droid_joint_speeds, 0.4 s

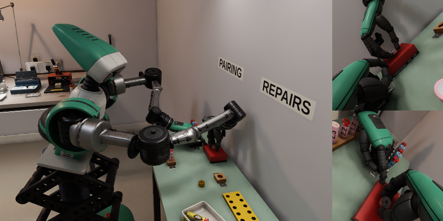R joints 106 30 -81 63 119 -84 -70, 616 -91 853, 0 -1 -100, -23 97 -1, 21, tips 15 27 125, 24 61 126, 6 64 126, -10 40 66, -22 39 59. L joints 113 29 -106 125 24 -79 100, 530 -28 816, 39 -8 -92, -90 16 -40, 0, tips 33 -78 94, 29 -110 121, 5 -40 65, -10 -38 58, -22 -37 54. Torso joints 118. Base. Camera 368 -998 1402, 5 92 -39, 100 -5 -1

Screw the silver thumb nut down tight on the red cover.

[0.18, 0.54, -0.32, 1.05, -0.72, 1.06, 2.18, 0.99, 0.003, 0.040, -0.010, -0.004, -0.012, -0.007, -0.002, -0.024, -0.008, 0.000, 0.000, -0.007, 0.001, 0.001, -0.008, 0.01, 0.00, 0.00, 0.00, 0.01, 0.00, 0.00, 1.00, 0.000, 0.000, 0.000, 0.000, 0.000, 0.000, 0.000, 0.000, 0.000, 0.000, 0.000, 0.000, 0.000, 0.000, 0.000, -0.002, 0.000, 0.000, 0.000]
